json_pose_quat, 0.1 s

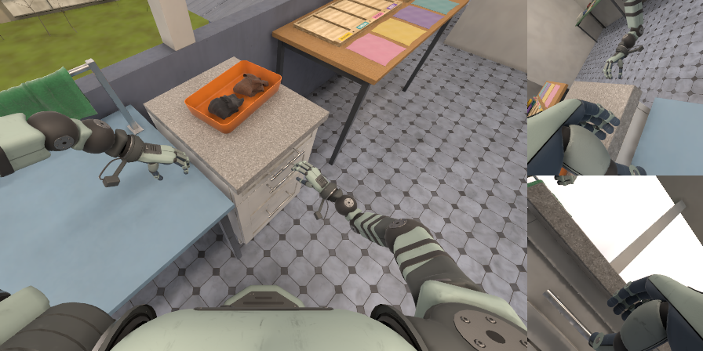R 567 -122 795, 59 61 -53, 38 37 85, 36, tips 13 15 105, 17 64 105, 4 64 105, -10 64 102. L 459 254 962, 0 0 -100, -35 94 0, 56, tips 12 -5 104, 18 -74 105, 3 -73 105, -11 -74 102. Base. Head 0 57. Camera 124 1 1478, 54 0 -84, 0 -100 0
{"right": {"position": [0.567, -0.122, 0.795], "rotation": [0.180, 0.334, 0.807, 0.452], "gripper": 0.036, "thumb": [0.013, 0.015, 0.105], "index": [0.017, 0.064, 0.105], "middle": [0.004, 0.064, 0.105], "ring": [-0.010, 0.064, 0.102]}, "left": {"position": [0.459, 0.254, 0.962], "rotation": [0.001, -0.180, 0.984, 0.000], "gripper": 0.056, "thumb": [0.012, -0.005, 0.104], "index": [0.018, -0.074, 0.105], "middle": [0.003, -0.073, 0.105], "ring": [-0.011, -0.074, 0.102]}, "base": [0.000, 0.000, 0.000], "head": [0.000, 1.000]}

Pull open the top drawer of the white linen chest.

{"right": {"position": [0.578, -0.112, 0.786], "rotation": [0.180, 0.335, 0.807, 0.451], "middle": [0.004, 0.063, 0.105], "ring": [-0.011, 0.064, 0.102]}, "left": {"middle": [0.003, -0.074, 0.105]}}
